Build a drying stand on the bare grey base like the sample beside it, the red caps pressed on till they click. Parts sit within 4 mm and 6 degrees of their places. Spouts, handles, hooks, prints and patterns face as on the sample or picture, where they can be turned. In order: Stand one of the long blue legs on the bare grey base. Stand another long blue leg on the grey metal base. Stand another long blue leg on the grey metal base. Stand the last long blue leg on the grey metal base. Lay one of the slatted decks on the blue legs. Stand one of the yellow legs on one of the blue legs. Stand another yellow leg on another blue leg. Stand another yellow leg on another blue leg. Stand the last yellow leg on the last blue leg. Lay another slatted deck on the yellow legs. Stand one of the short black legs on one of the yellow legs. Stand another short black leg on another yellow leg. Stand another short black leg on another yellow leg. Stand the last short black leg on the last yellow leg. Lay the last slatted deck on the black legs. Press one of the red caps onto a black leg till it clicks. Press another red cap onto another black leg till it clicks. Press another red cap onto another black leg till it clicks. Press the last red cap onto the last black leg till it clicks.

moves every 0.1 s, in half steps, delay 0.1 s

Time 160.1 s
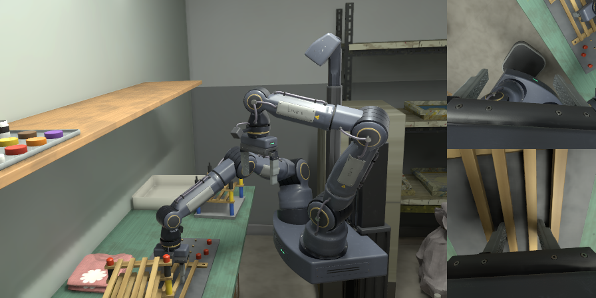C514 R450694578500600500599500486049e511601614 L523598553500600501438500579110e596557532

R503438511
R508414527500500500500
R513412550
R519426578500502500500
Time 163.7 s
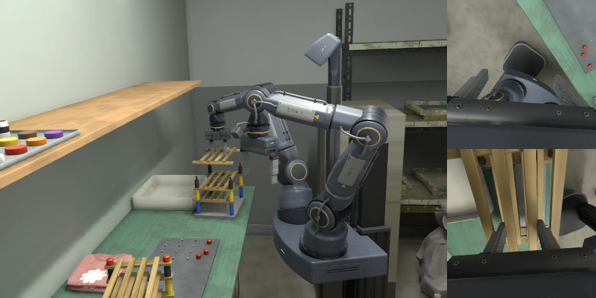C514 R489633749500600500597500478049e540553694 L523598554500600500438500579110e596558532

R503536497
R503514497
hold
R502498499
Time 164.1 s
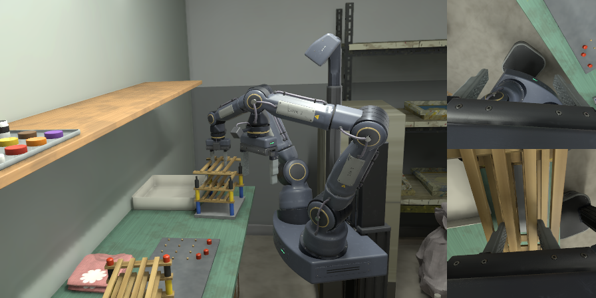C514 R490643749500600500597500478049e536554694 L523598554500600500438500579110e596558532

hold
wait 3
R503496497
R503496495
hold
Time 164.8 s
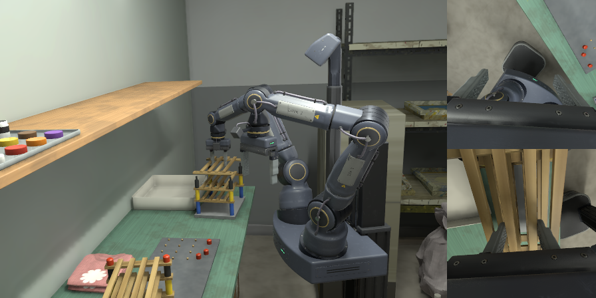C514 R489643749500600500597500478049e536554694 L523598554500600500438500579110e596558532

hold
hold
R502506501
R502512501
R502514499e486504496
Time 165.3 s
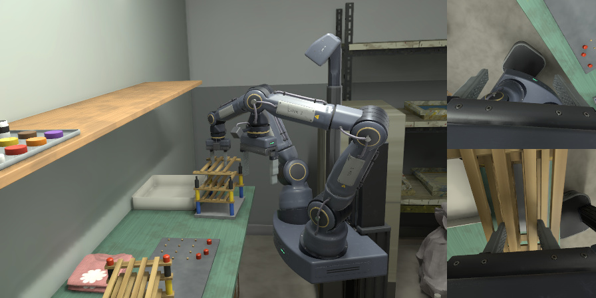C514 R489643749500600500597500478049e536554694 L523598554500600500438500579110e596557532

R502514499
R502516499
R502518499
R502520499
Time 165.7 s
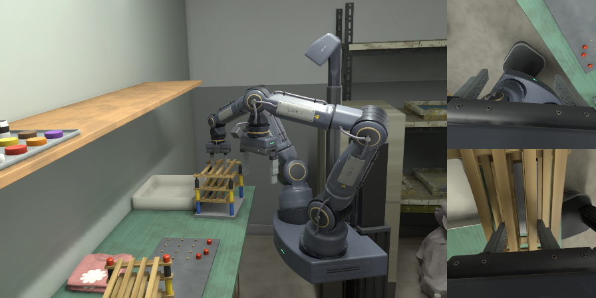C514 R489647749500600500597500478049e534555693 L523598554500600500438500579110e596557532

R504520499
R504512499
R502502499
hold
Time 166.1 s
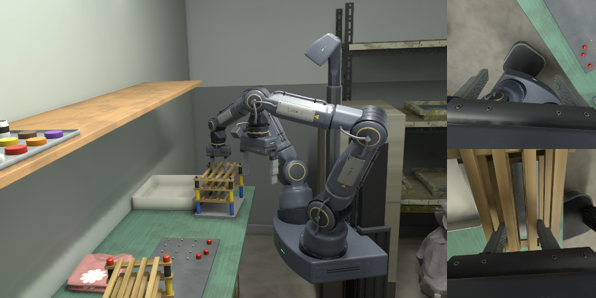C514 R489651749500600500597500478049e532556693 L523598554500600500438500579110e596557532

hold
hold
R502500499500500500511
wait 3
R502494499
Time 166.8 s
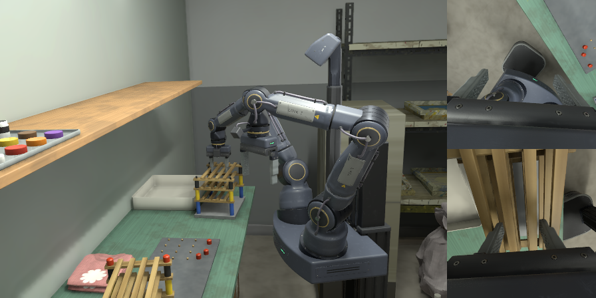C514 R489651749500600500597500478060e532556693 L523598554500600500438500579110e596557532

R504478499
R504458499
R501434489
R498422473
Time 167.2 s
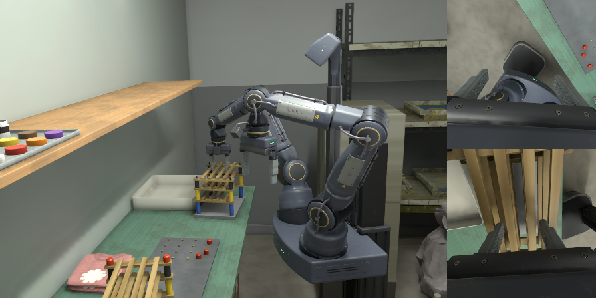C514 R490647749500600500597500478060e534555693 L523598554500600500438500579110e596557532

R496444445500492500500
R494480416500484500473
R492510398500482500500
R490524390500482500500
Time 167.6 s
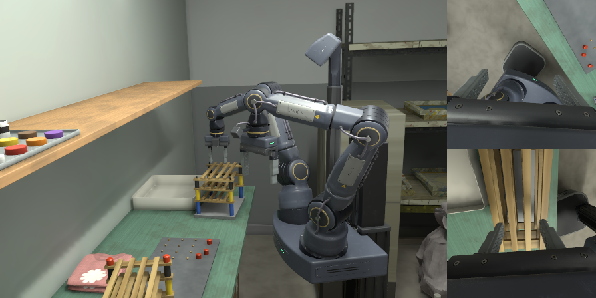C514 R488636738500600500599500483060e546551692 L523598554500600500438500579110e596557532

R490530392498484501500
R489532393498484501500
R490532392500482500500
R490532390500482500500
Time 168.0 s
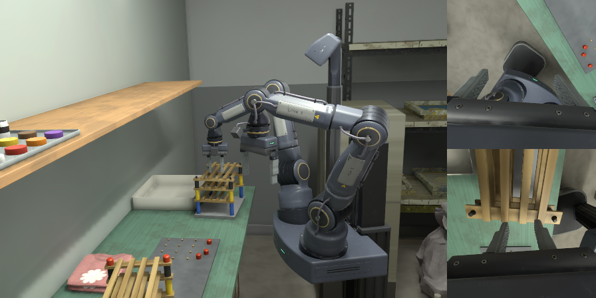C514 R486642716500600500600500495035e553550693 L523598554500600500438500579110e596557532

R490530390498482501500e481494464
R489530395498484501500e474496456
R489530393500484500500
R490532390500482500500
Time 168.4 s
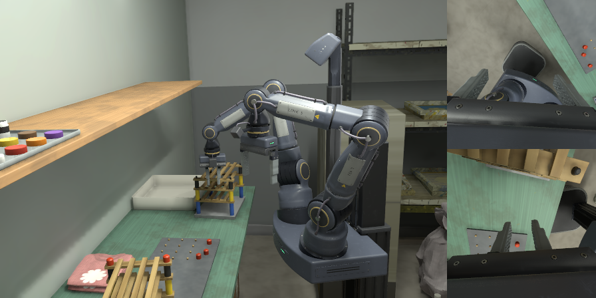C514 R483649693500600500600500508033e550549686 L523598554500600500438500579110e596557532

R491530394498482501500
R490532392498482501500
R489532395498482501500
R490538397498484501500
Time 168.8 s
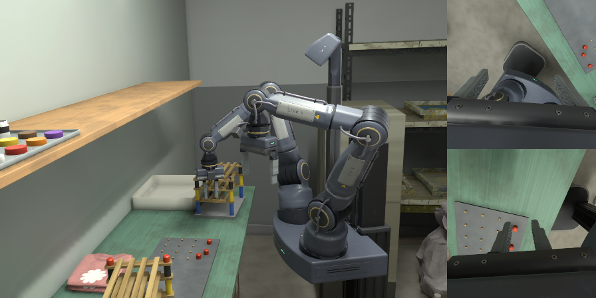C514 R481656670500600501598500521033e543549674 L523598553500600500438500579110e596557532

R492558411498486501500
R494578433500490500500
R497590463500494500500
R500590485
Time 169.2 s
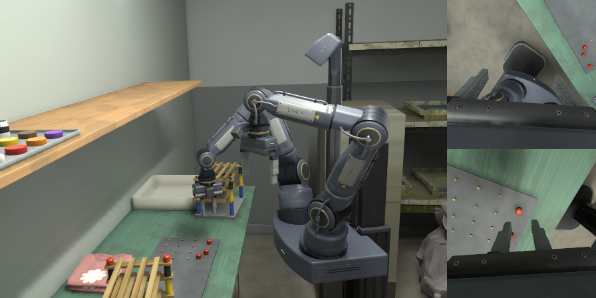C514 R479668651501600501595499531033e533553660 L523598553500600500438500579110e596557532

R502572499
R503550503
R501522504
hold
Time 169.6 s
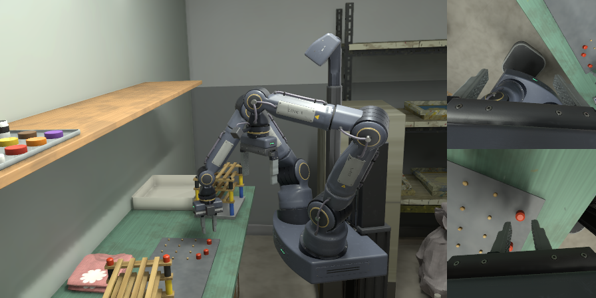C514 R479683649501600501595499531033e523560655 L523598553500600501438500579110e596558532

R501500502
hold
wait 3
R501498504
hold
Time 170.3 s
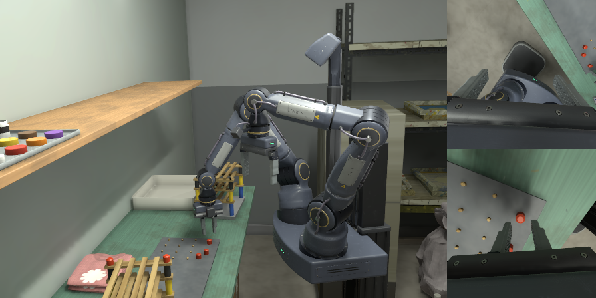C514 R479684649500600500595500532033e522560655 L523598553500600501438500579110e596557532

hold
hold
R501522502
R498542501
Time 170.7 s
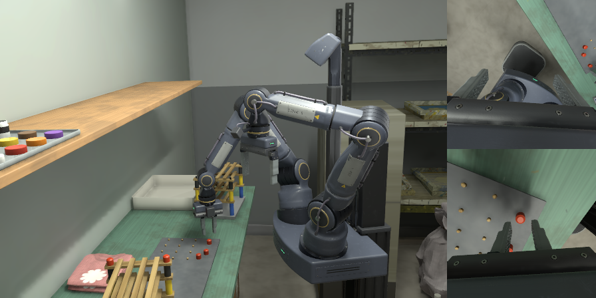C514 R478684650500600500595500531033e522560655 L523598553500600501438500579110e596557532

R498550501
R500542500
R502526501
R502508501
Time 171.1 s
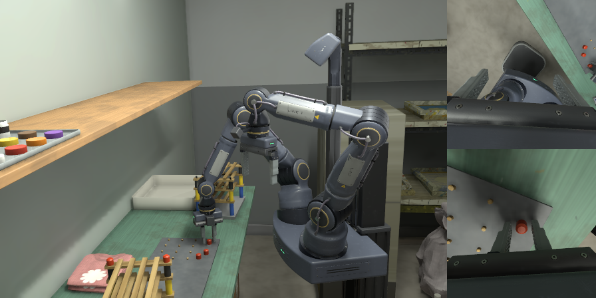C514 R478694650501600500595499532033e515566653 L523598553500600501438500579110e596557532

hold
R502498501498500501467
hold
hold
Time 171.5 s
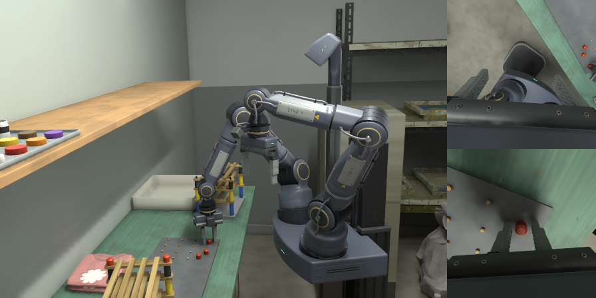C514 R478695650500600500595500532033e514566653 L523598553500600501438500579110e596558532

hold
hold
hold
R501496502
R501480502
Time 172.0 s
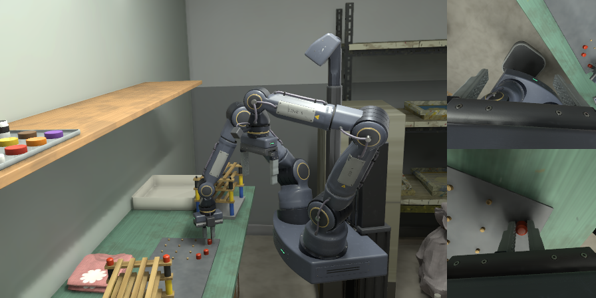C514 R478694650500600500595500532018e514566653 L523598553500600501438500579110e596557532

R502458501
R502428501
R502404499
R502392499
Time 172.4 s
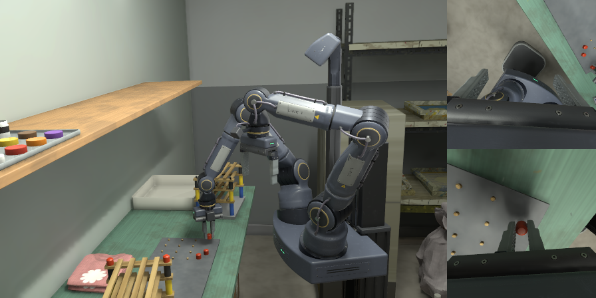C514 R478686650500600499595500532018e520561655 L523598553500600501438500579110e596557532

R501390504
R501390518502498499500
R501400539502496499500
R502422568500492500500
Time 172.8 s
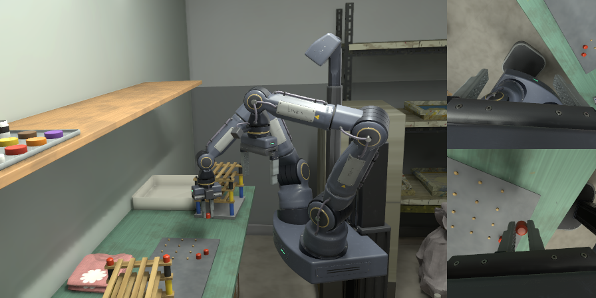C514 R478664651500600500595500532018e535552662 L523598553500600501438500579110e596557532

R501450594500488500500
R500466611500486500500
R501476615502484499500
R501480613502484499500
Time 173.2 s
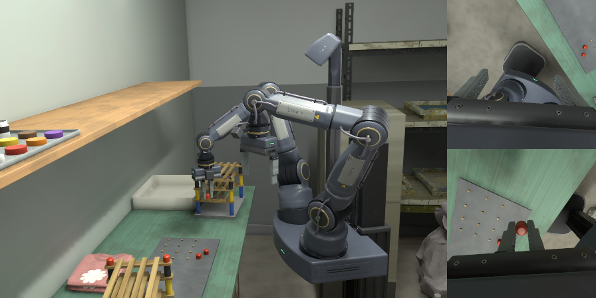C514 R478651668500600499592501539018e543549676 L523598553500600501438500579110e596557532

R501480615502486499500
R501478613500486500500
R501478613500486500500
R501480613500486500500
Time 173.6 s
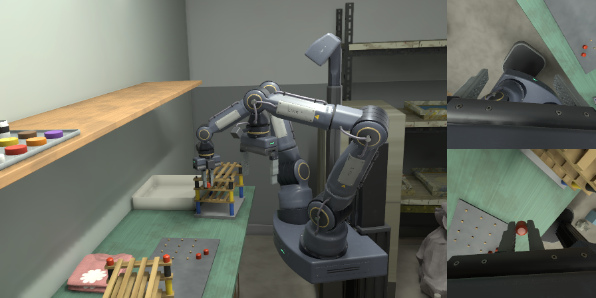C514 R478647692500600500587500549018e546550686 L523598553500600501438500579110e596557532

R501480613502486499500
R501478613502486499500
R501478613501484502500
R500480611501484502500
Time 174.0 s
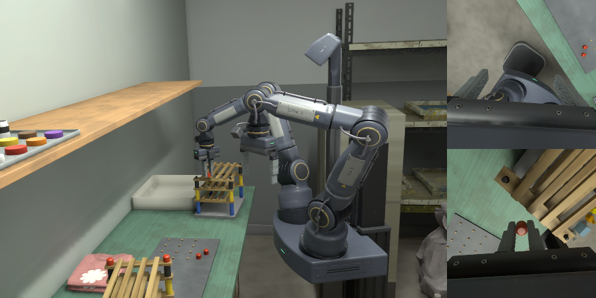C514 R477643715501600500582500558018e544551690 L523598554500600501438500579110e596557532

R501478615502486499500
R500478611502486499500
R499480609500486500500
R501480613501484502500
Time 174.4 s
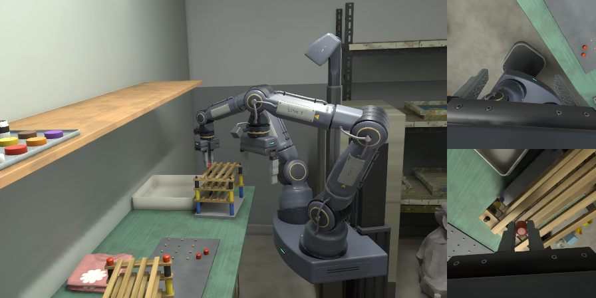C514 R477638739500600500575500566018e536555694 L523598554500600501438500579110e596557532

R501478613501484502500
R502478610500486500500
R502480610502486499500
R501484602502486501500
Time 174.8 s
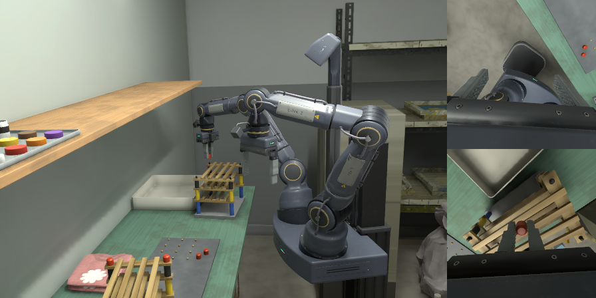C514 R477634762500600499568500574018e525563703 L523598554500600501438500579110e596557532

R502492589501488502500
R502508556501492502500
R502522527
R500516508
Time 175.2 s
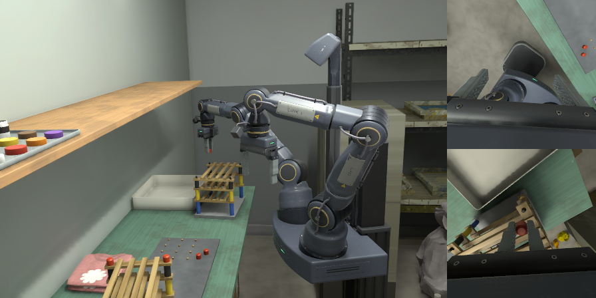C514 R477633780500600499561501579018e519575715 L523598554500600500438500579110e596557532

hold
hold
hold
hold
hold
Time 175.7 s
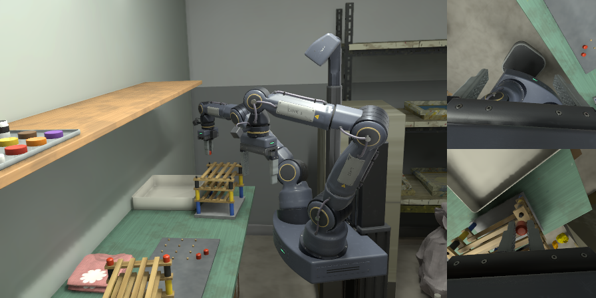C514 R476636782500600500561500579018e519576716 L523598554500600500438500579110e596557532

R503498495
hold
R503496497
hold
hold
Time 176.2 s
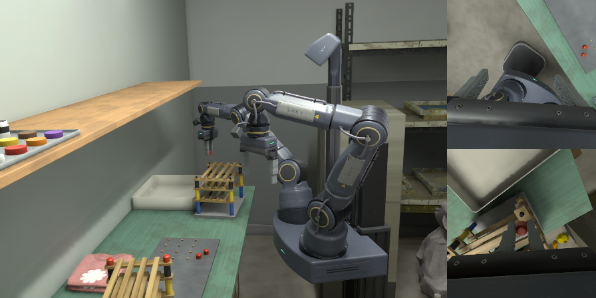C514 R476636781500600500561500579018e519575715 L523598554500600500438500579110e596557532

R502516499e491506497
R500534500
R500544500
R502538499
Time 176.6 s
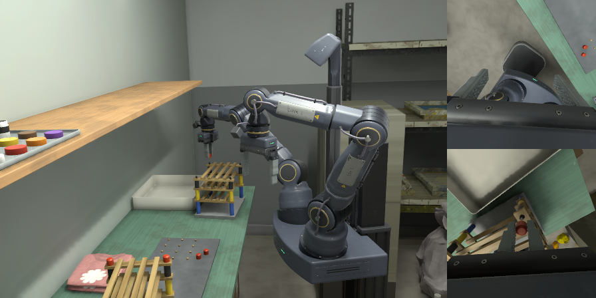C514 R476640781500600500561500579018e518576715 L523598554500600500438500579110e596558532

R504530499
R504522499
R502518499
R502520499
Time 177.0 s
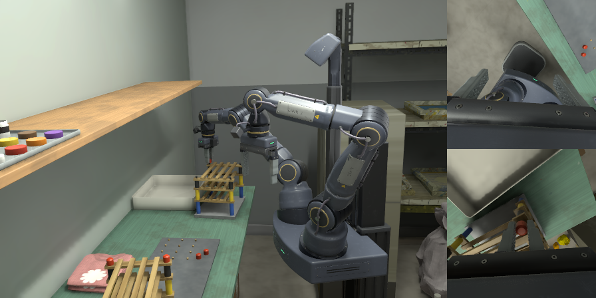C514 R476647782500600500561500579018e517577715 L523598554500600500438500579110e596558532

R502522499
R504522499
R504524499
hold
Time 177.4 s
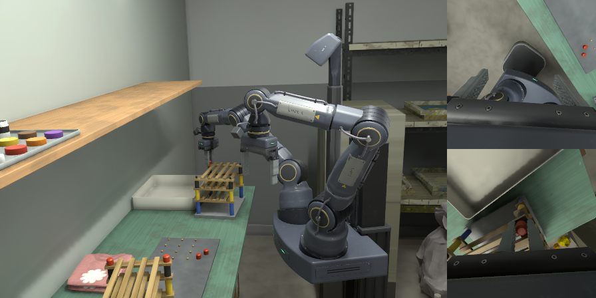C514 R476649781499600501561500579018e516578715 L523598553500600501438500579110e596557532

hold
R504510499
R504502499499500496515
R504500499
hold
